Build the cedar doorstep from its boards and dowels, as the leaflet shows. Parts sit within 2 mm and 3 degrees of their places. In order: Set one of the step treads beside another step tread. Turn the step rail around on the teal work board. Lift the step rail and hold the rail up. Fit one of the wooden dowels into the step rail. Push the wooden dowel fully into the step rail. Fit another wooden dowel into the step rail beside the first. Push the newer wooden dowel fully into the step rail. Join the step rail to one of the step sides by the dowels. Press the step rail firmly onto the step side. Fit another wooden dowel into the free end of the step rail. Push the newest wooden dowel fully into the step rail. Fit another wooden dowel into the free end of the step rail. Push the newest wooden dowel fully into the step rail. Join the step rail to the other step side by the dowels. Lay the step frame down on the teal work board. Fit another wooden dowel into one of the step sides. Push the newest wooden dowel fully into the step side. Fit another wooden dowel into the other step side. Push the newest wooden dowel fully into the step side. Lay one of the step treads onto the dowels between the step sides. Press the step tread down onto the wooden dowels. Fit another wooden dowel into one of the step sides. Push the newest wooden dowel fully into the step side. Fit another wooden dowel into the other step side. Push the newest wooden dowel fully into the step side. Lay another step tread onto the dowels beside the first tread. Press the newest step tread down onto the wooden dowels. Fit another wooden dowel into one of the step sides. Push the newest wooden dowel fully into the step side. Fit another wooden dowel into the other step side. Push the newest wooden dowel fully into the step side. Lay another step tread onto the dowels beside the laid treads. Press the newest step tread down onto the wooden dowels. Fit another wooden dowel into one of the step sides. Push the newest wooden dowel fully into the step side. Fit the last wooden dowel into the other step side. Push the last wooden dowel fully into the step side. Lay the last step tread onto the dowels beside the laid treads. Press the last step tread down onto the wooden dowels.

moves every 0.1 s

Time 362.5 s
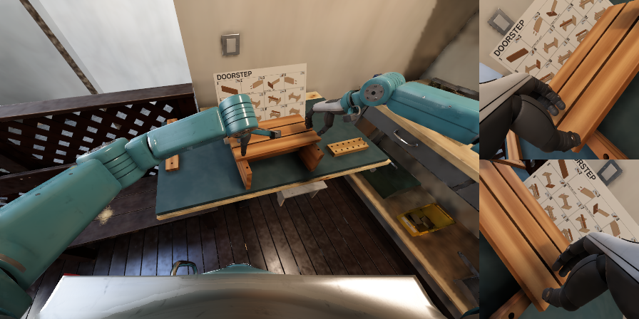C552 R570598364500600500447500585032t515524624i521570625m504571625e617545281 L503598343500600500504500400043t517484625i521426625m504426625e435568300 E500552

R500481499i500502500 L500480499t498495499i500502500m500502500e499484506
R500490501 L500490501e499489504
Le499495502
hold
